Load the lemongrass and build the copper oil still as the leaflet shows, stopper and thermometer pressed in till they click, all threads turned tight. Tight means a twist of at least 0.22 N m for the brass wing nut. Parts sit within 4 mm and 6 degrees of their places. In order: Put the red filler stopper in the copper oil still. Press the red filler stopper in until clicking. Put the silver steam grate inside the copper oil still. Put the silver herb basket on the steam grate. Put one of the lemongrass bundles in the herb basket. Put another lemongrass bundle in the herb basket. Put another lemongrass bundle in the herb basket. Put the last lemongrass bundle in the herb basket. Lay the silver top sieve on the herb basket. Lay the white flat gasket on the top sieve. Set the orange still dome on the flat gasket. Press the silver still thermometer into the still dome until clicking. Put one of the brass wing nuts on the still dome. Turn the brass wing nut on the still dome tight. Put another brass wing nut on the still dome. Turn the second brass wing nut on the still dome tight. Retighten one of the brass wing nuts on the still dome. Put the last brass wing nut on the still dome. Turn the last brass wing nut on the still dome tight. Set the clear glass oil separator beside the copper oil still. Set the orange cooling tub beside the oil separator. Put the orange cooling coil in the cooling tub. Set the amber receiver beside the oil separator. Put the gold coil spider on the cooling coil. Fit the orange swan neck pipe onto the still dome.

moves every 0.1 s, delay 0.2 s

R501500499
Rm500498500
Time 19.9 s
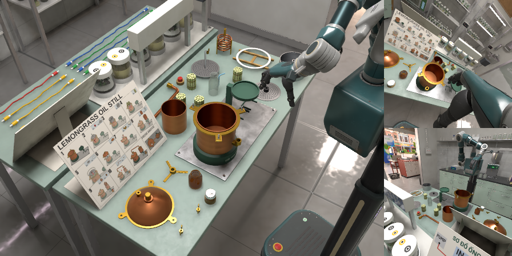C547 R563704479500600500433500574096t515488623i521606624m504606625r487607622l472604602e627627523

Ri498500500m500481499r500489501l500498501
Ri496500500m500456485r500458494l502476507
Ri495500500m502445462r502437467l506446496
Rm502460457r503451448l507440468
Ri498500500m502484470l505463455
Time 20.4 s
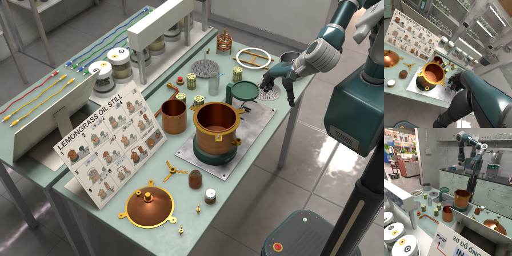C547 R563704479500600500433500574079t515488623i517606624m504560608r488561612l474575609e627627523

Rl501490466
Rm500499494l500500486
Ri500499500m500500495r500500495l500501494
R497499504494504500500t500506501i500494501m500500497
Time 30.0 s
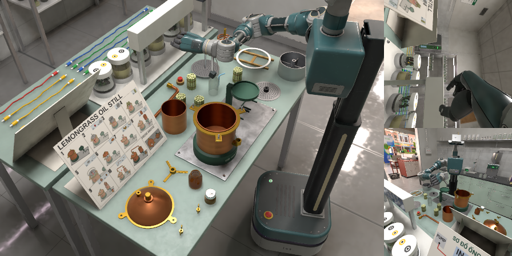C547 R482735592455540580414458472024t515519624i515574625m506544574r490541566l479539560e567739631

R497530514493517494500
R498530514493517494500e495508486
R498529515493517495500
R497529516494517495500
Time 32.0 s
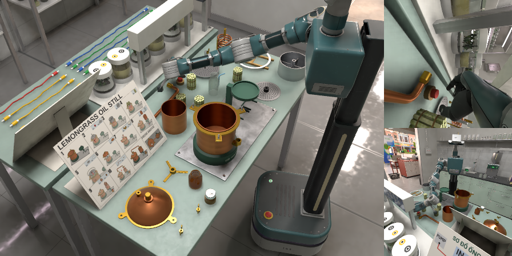C547 R481796622554571546435500576024t515519624i515574625m506544574r490541566l479539560e552747596

hold
R501499499
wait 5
R502498500
hold
hold
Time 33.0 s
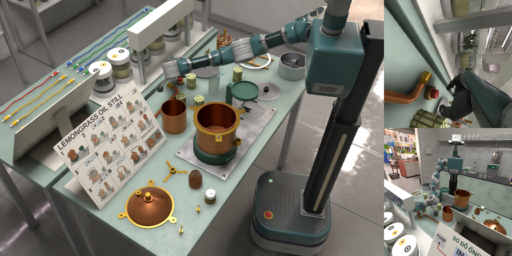C547 R481796622554571546435500576024t515519624i515574625m506544574r490541566l479539560e552747596

hold
R500510498
R499519499
R500519499
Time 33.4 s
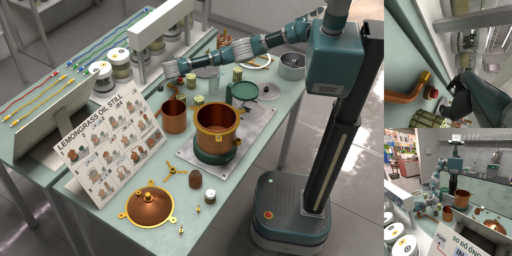C547 R481798622554571546435500576024t515519624i515574625m506544574r490541566l479539560e552747595

R501513499
R502507499
hold
hold
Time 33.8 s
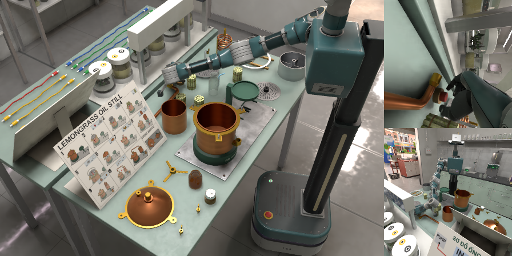C547 R480804622554570546435501576024t515519624i515574625m506544574r490541566l479539560e551746591

hold
Rt501505500i500495500
hold
Rt500504500i500495500
Rt500503500i500495500
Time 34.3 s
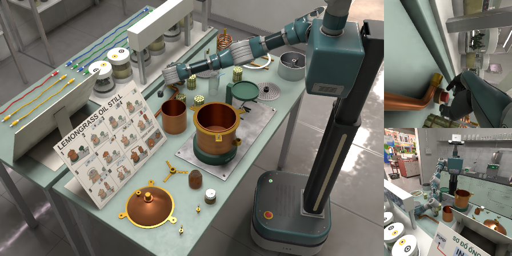C547 R480804622554571546435500576021t515522624i515572625m506544574r490541566l479539560e551746591

Rt500503500i500495500
Rt500503500i500495500
Rt500503500i500495500
Rt500504500i500495500
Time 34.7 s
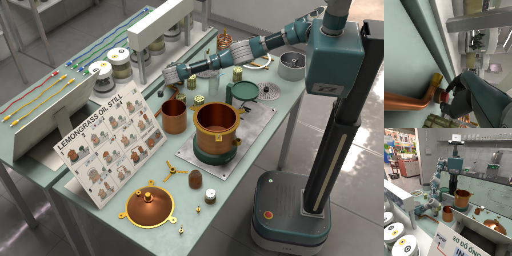C547 R480804622554571546435500576013t515526624i516565626m506544574r490541566l479539560e551746591

Rt500499500i500498500
Rt500504499i500494498m500500499r500500499l500500499
Rt500509498i501490497m500500497r500500497l501500497
Rt501514497i502488496
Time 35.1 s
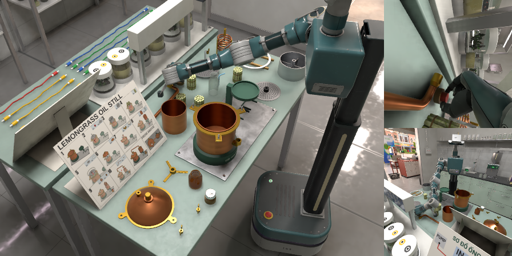C547 R480804622554571546435500576012t515526624i515563626m506544574r490541566l478539560e551746591

Rm500500497r500500497l501501497
Rt501514496i502488496m500500497r500500497l501500497
Rm500500497l500500498
Rm500500497r500500497l500500498
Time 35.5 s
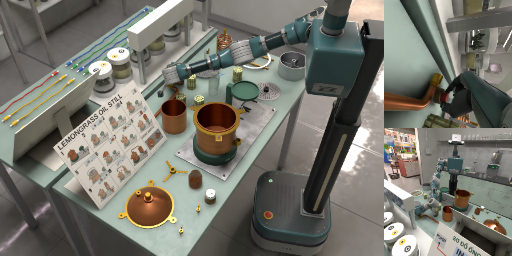C547 R480804622554571546435500576010t515528624i516562625m506544571r490540563l479540556e551746591

hold
R501494499i502487496m500500497r500500497l500501498
R501486499
R501478499m500500497r499501498l500501498
R502475500
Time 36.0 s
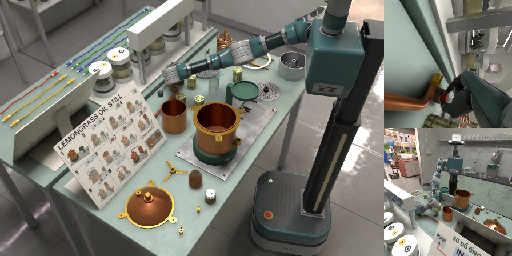C547 R480804622554571546435500576010t515528624i516562625m506544567r491540559l479540553e551746591

R502473500e500495513
R502471499t502513497m500501498r500501499l500501499e499493513
R501473499
R501480499
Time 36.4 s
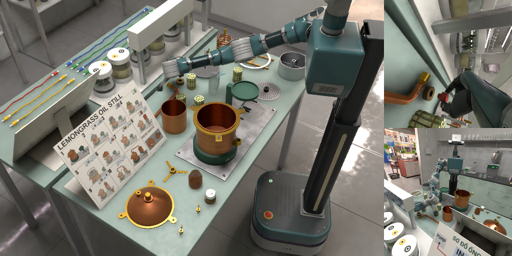C547 R480792622554571546435500576010t515528624i516562625m506544564r490541557l478541552e552746599

R501487499r500502499
R501493499
hold
hold
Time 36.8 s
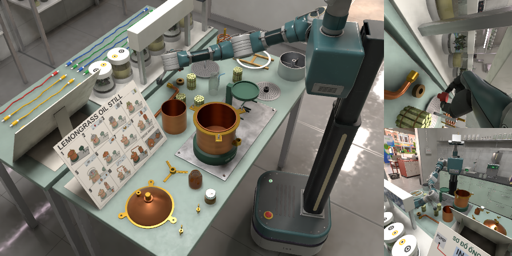C547 R480785622554571546435500576010t516528624i516562625m506545562r490542556l478542551e552744600

hold
hold
Re501505492
Re502509487
Re503510485
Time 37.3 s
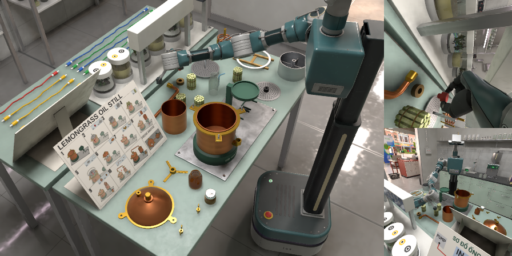C547 R480785622554571546435500576010t516528624i516562625m506545562r490543556l478542551e552745599

Re502508486
Re502507485
hold
hold
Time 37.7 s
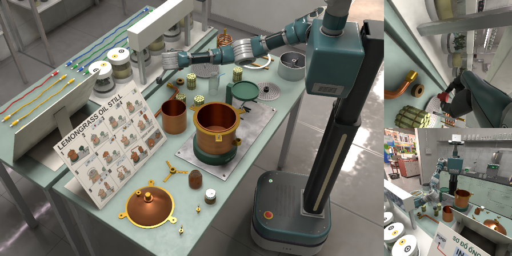C547 R480785622554571545435501576010t516528624i516562625m506545562r490543556l478542551e553748595

hold
hold
R501496499e499497497
R501490499e499491497
R501483499e499484498
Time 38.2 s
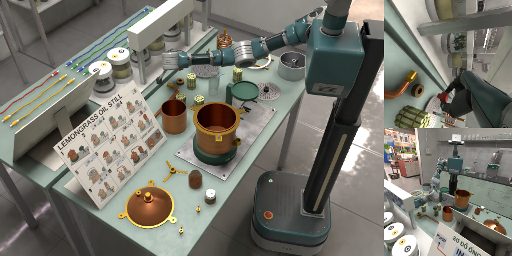C547 R480785622554571546435500576010t516528624i516562625m506545562r490543556l478542551e553749593

R501478499e499479499
R501475499e499478500
R501476499e499479500
R502480499e499480499
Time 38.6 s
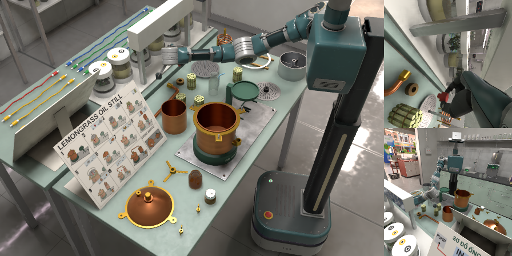C547 R480776622554571546435500576010t516528624i516562625m506545562r490543556l478542551e553742593

R502481499e499479499
R501481498e499478499
R501479499e499478499
R501480499e499478498
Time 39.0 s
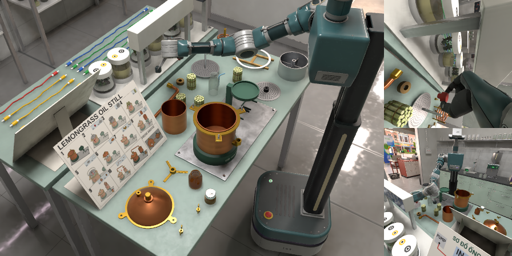C547 R480769622554571546435500576010t516528624i516562625m506545562r490543556l478542551e553736593

R501479499e499478499
R501480499e499479499
R501480499e499479499
R502480499e499479499
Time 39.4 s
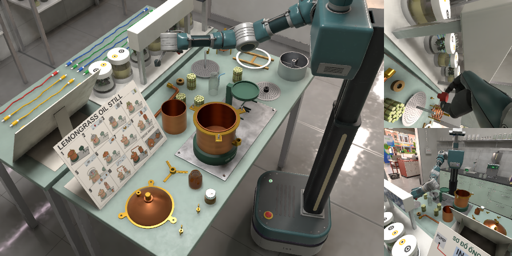C547 R480759622554571546435500576010t516528624i516562625m506545562r490543556l478542551e553726593

R502480498e499478499
R501480499e499478499
R501480499e499478499
R501480499e499478499
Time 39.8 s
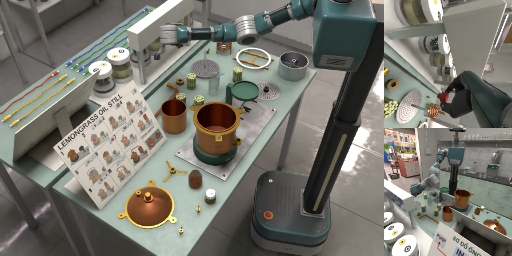C547 R480752622554571546435500576010t516528624i516562625m506545562r490543556l478542551e553720593

R501479499e499478499
R502480499e499479499
R502484498e499479498
R501490498e499483497
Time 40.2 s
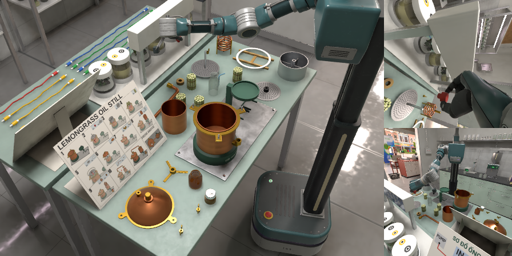C547 R480743622554571546435500576010t516528624i516562625m506545562r490543556l478542551e553709593

Re499490498
R501498499
hold
hold
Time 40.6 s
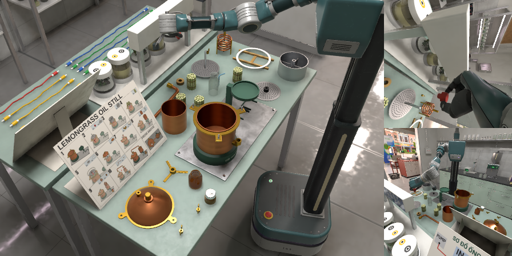C547 R480741622554571546435500576010t516528624i516562625m506545562r490543556l478542551e553705592

R507498495500497500500
R513498490500495500500
R517499488501494500500
R520499484501492500500
